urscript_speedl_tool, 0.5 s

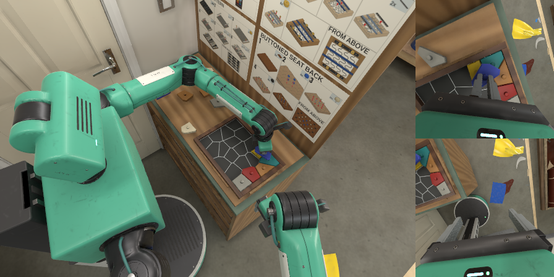R 155 668 111, 0 100 0, 44 0 -90, 110. L 218 869 461, 18 98 0, 2 0 -100, 13. Base. Camera 965, -2 86 51, 100 2 0

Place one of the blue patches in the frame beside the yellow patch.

speedl(in_tool([0.000, 0.000, 0.000, 0.00, 0.00, 0.00]), a=5) # right
rq_move(0) # right
speedl(in_tool([-0.075, 0.021, 0.007, -0.14, 0.00, 0.82]), a=5) # left
rq_move(255) # left
set_base([0.000, 0.000, 0.000])
